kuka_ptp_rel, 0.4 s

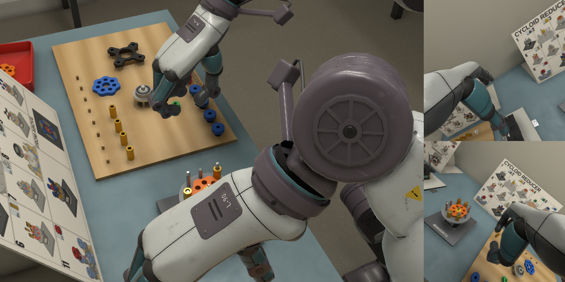R joints 159 53 -119 138 60 -63 82, 608 -113 924, 6 1 -100, 97 22 6, 15, tips 24 33 133, 26 82 135, 8 54 93. L joints 111 56 -48 115 65 -97 47, 734 276 1047, 0 0 -100, -100 0 0, 119, tips 22 14 152, 30 -130 154, 6 -130 154. Torso joints 284. Camera 824 529 1538, -27 -65 -72, -93 37 1

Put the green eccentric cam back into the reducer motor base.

R: PTP_REL {A1 -0.79, A2 10.90, A3 -2.78, A4 -3.60, A5 13.91, A6 15.86, A7 -40.54}
R: GRIP(13.7)
R: SET_thumb({thumb_x 0.0, thumb_y 1.2, thumb_z 0.1})
R: SET_index({index_x 0.0, index_y 1.1, index_z 0.4})
R: SET_middle({middle_x 0.1, middle_y 0.5, middle_z 1.1})
L: PTP_REL {A1 0.03, A2 -0.05, A3 -0.03, A4 0.02, A5 -0.03, A6 -0.05, A7 0.04}
